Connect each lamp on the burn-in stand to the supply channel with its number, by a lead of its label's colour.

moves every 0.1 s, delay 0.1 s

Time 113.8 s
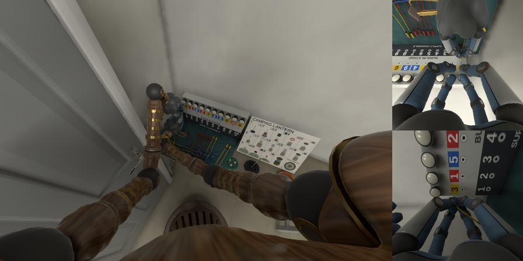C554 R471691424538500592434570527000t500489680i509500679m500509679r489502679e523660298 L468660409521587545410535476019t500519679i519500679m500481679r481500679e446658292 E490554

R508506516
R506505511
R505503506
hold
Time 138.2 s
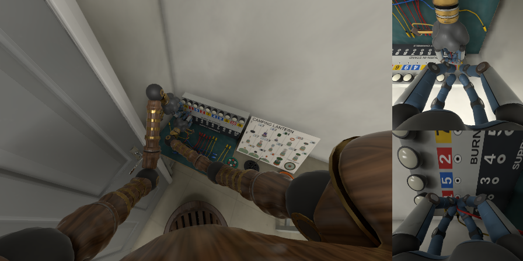C554 R487695432543500590436571531001t500488674i510500672m500508673r490500673e529660301 L468660409522587545410536476019t500519679i519500679m500480679r481500678e444658291 E490554

R507498508
R508498509
R507498509
hold
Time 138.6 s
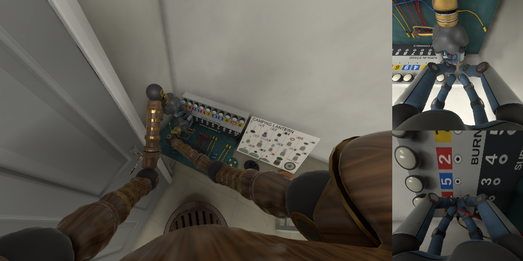C554 R488695434543500590436571530000t500488674i510500672m499508672r490500673e529660302 L468660409522587545410536476019t500519679i519500679m500480679r481500678e445658292 E490554

hold
R503498502
R500499499
R500499499
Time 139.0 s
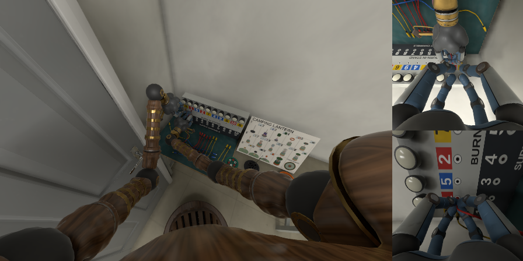C554 R488695433543500590436571530000t500488674i510500672m499508672r490500673e529660302 L468660409522587545410536476019t500519679i519500679m500480679r481500678e444658292 E490554

R500499498t500513492r518500488
Rt500507496i489500494m501490493r512500493
Rt500498501i502500501m500504501r498500501
Rt500491504i512500506m500514506r488500505
Rt500490504i513499506m500515506r487500506
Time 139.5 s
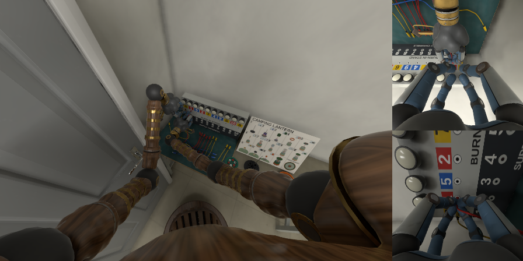C554 R487695433543500590436571531002t500487675i511501673m500509673r489500674e528660302 L468660409522587545410536476019t500519679i519500679m500480679r481500678e444658291 E490554

Rt500492503i511499505r489500505
Rt500497501i504500502m500504502r496500502
Ri501500500
R500499498
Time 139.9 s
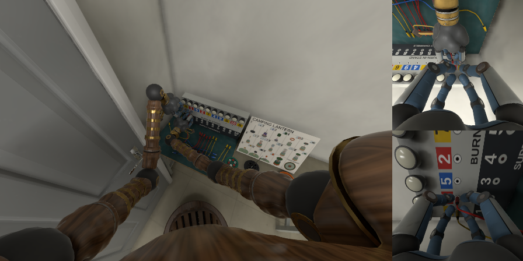C554 R487695433543500590436571531027t500477679i523500679m500523679r477500679e528660302 L468660409522587545410536476019t500519679i519500679m500480679r481500678e444658291 E490554

R499498494
R496496490
R493493483
R491491479
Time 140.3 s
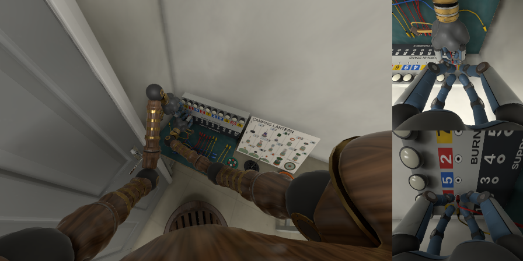C554 R486694430543500590436571530027t500477679i523500679m500523679r477500679e529661300 L468660409522587545410536476019t500519679i519500679m500480679r481500678e444658291 E490554

R492490481
R494491485
R497494492
hold
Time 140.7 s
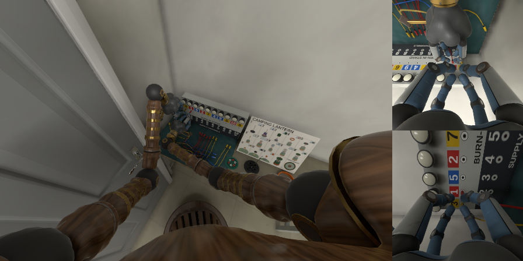C554 R482691423543500590436571530027t500477679i523500679m500523679r477500679e530663296 L468660409522587545410536476019t500519679i519500679m500480679r481500678e444658291 E490554

hold
hold
hold
R503499497 L502499497 B501502500
R506499496 L506499496 B503504500
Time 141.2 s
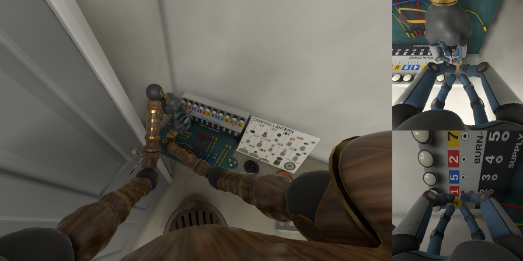C554 R482691423543500590436571530027t500477679i523500679m500523679r477500679e530663295 L468660409522587545410536476019t500519679i519500679m500480679r481500678e444658291 E490554

R508499495 L508499495 B505507500
R509499495 L509500495 B507509500
R510500495 L510500494 B508510500
R511500494 L510499494 B508510500
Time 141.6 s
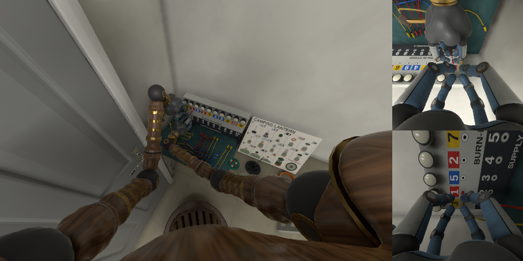C554 R485691421543500590436571530027t500477679i523500679m500523679r477500679e532665293 L471661407522587545410535476019t500519679i519500679m500480679r481500678e445659291 E490554

R511499494 L510498494 B507509500
R509498494 L509498494e506501499 B505507500
R506498496 L507499495 B503505500
R504499497 L505499497
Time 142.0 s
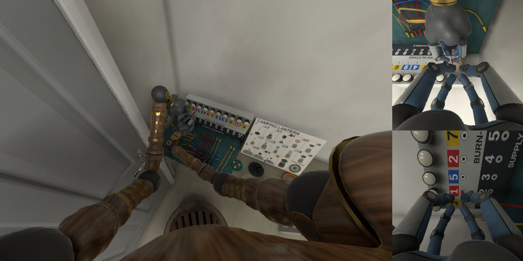C554 R490691419543500590436571530027t500477679i523500679m500523679r477500679e537667288 L475660405522587545410536476019t500519679i519500679m500480679r481500678e448659289 E490554

L502499499
hold
hold
hold
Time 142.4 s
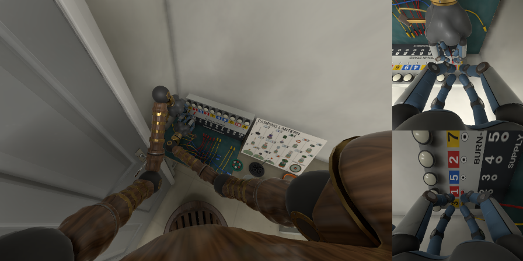C554 R490691419543500590436571530027t500477679i523500679m500523679r477500679e537668288 L476660405522587545410536476019t500519679i519500679m500480679r481500678e447659289 E490554

hold
R498498493t500499500i501500500m500502500r499500500
R497497485t500498500i503500500m500503500r498500500
R494495474t500497500i504500500m500504500r496500500
